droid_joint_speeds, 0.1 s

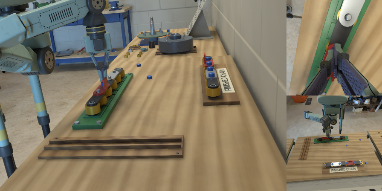R joints 84 106 -60 133 -58 99 -60, 513 -60 90, 1 0 -100, 90 44 1, 0. Torso joints 583. Base. Camera 933 -1031 380, -26 90 -33, 96 25 -9

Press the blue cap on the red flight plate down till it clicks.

[0.01, 0.07, 0.20, -0.10, 0.13, 0.08, -0.02, 1.00, -0.001, 0.000, 0.000, 0.00]
